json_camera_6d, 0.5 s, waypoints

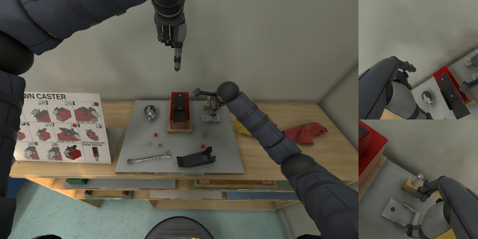R 164 -46 708, 1 64 76, 14 -76 64, 54, tips 15 12 125, 24 81 126, 6 81 125, -10 40 66, -21 39 60. L -6 -186 427, 0 64 77, 0 77 -64, 72, tips 15 12 123, 15 -105 124, 6 -43 74, -10 -40 66, -21 -39 59. Base. Head 0 50. Camera 607, 0 -64 -77
{"right": {"position": [0.164, -0.046, 0.708], "rotation": [-0.990, -0.105, 0.098, 0.143, -0.758, 0.637], "gripper": 0.054, "thumb": [0.015, 0.012, 0.125], "index": [0.024, 0.081, 0.126], "middle": [0.006, 0.081, 0.125], "ring": [-0.010, 0.040, 0.066], "little": [-0.021, 0.039, 0.060]}, "left": {"position": [-0.006, -0.186, 0.427], "rotation": [1.000, -0.001, 0.001, 0.001, 0.766, -0.643], "gripper": 0.072, "thumb": [0.015, 0.012, 0.123], "index": [0.015, -0.105, 0.124], "middle": [0.006, -0.043, 0.074], "ring": [-0.010, -0.040, 0.066], "little": [-0.021, -0.039, 0.059]}, "base": [0.000, 0.000, 0.000], "head": [-0.001, 0.872]}

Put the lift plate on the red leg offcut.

{"right": {"position": [0.165, -0.011, 0.750], "rotation": [-0.990, -0.111, 0.090, 0.143, -0.758, 0.636], "gripper": 0.054, "thumb": [0.015, 0.012, 0.125], "index": [0.024, 0.082, 0.126], "middle": [0.007, 0.081, 0.125], "ring": [-0.010, 0.040, 0.065], "little": [-0.021, 0.039, 0.059]}, "left": {"position": [-0.005, -0.186, 0.426], "rotation": [1.000, -0.001, 0.001, 0.001, 0.766, -0.643], "gripper": 0.071, "thumb": [0.015, 0.012, 0.123], "index": [0.016, -0.106, 0.124], "middle": [0.006, -0.044, 0.074], "ring": [-0.010, -0.040, 0.066], "little": [-0.021, -0.039, 0.059]}, "base": [0.000, 0.000, 0.000], "head": [-0.003, 0.872]}
